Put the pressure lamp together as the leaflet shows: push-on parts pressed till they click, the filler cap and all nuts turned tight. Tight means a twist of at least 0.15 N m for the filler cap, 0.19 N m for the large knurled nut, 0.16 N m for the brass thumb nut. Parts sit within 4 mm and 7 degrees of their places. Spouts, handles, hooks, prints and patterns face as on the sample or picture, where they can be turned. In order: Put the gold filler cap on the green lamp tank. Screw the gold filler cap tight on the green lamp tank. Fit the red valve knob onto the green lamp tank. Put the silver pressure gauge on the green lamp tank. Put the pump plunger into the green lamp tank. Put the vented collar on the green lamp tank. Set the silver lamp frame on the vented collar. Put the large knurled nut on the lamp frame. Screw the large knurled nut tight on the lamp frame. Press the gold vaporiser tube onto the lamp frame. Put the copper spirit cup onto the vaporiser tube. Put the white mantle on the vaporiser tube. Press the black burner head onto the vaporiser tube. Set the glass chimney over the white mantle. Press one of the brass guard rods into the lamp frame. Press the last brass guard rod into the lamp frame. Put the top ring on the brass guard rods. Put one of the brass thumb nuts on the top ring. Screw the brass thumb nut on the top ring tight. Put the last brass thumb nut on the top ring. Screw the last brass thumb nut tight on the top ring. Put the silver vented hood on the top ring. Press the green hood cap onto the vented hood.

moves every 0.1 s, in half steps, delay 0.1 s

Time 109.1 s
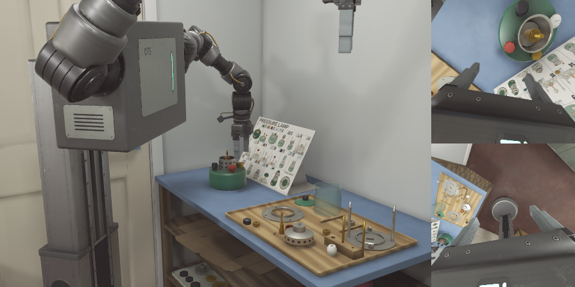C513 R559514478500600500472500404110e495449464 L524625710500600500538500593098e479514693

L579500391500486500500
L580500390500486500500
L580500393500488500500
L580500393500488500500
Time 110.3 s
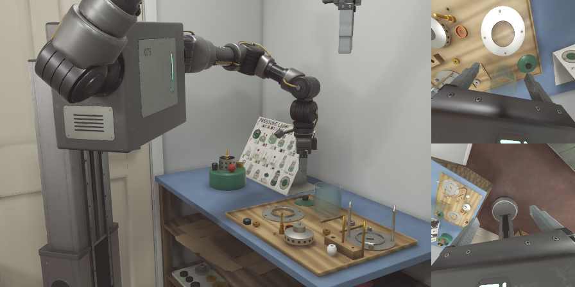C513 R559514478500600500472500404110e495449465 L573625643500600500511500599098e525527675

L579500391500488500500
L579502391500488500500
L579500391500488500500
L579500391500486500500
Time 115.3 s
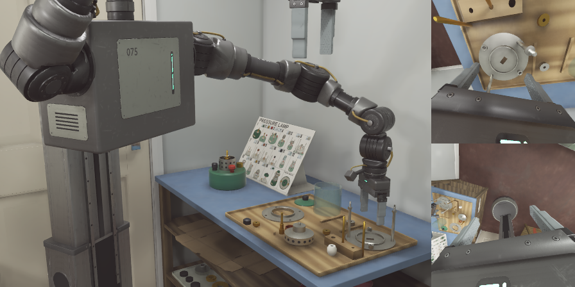C513 R538514447500600500448500415110e473449451 L613643588501600500486500599098e569543617

L499558501
L500566503
L499562501500500500500
L499548501
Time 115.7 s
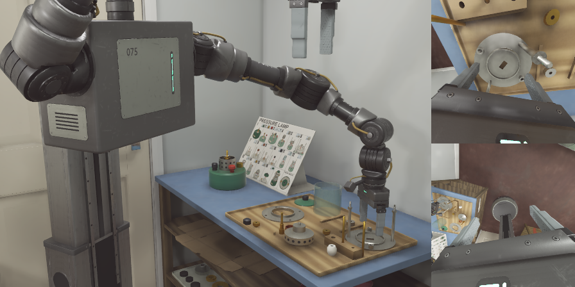C513 R538514448500600500448500415110e473449451 L613653588501600500486500599098e568549613

L500526500500500500500
L500512500
hold
hold
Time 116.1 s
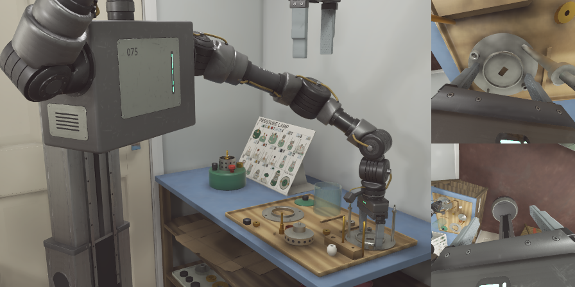C513 R538514447500600500448500415110e473449451 L613660589500600500486500599098e568554608

hold
L500500500500500500460
L500500500500500500460
L499498499500500500460
L499498499500500500460
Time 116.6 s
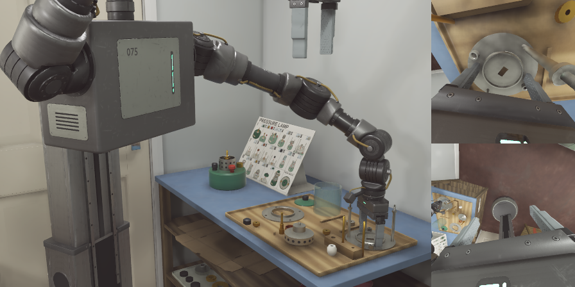C513 R538514447500600500448500415110e473449451 L613660589500600500486500599089e568554608

L500498500500500500490
L500498500500500500490
L500498500500500500490
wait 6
L499480499500502500500
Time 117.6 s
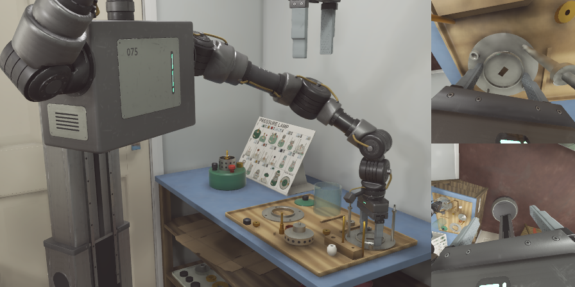C513 R538514448500600500448500415110e473449451 L613660589500600500486500599086e568554608

L497456500500504500500
L499424501500508500500
L494402506500512500500e508434552
L484398520500520500500
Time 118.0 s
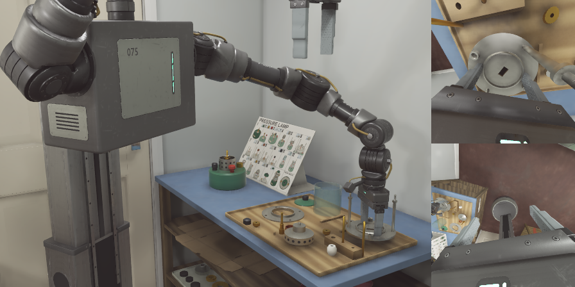C513 R538514447500600500448500415110e473449451 L613649589500600500490500600086e568549614

L466410542499524501500
L445438572500530503500
L429462595500536503500
L418480607500538500500
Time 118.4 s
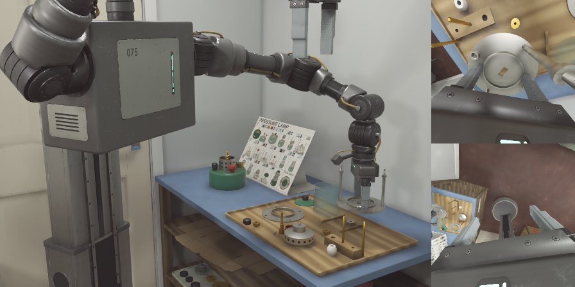C513 R538514447500600500448500415110e473449451 L605633599500600500509500600086e565536630

L414484608500538500500
L415484607500536500500
L415482607499536501500
L414482608499538501500
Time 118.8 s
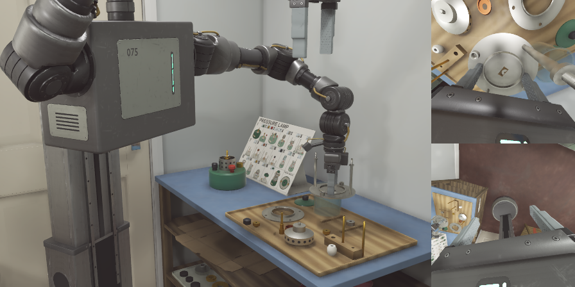C513 R538514448500600500448500415110e473449451 L588630621501600500535500594086e551530653

L415484607501538501500
L415484607501538501500
L417484608500538500500
L417484608500536500500e407454552
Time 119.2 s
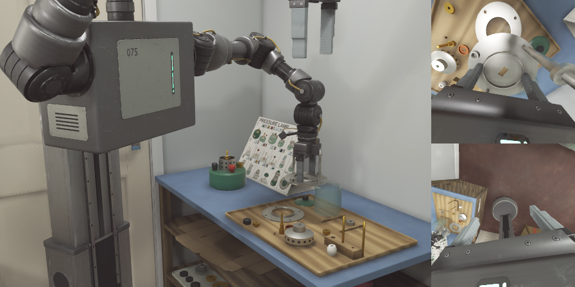C513 R538514448500600500448500415110e473449451 L571627643500600500559500581086e533521668

L415482607500536500500e408458542
L415482607500538500500e409456535
L414484608500538500500e414454526
L417484608500536500500
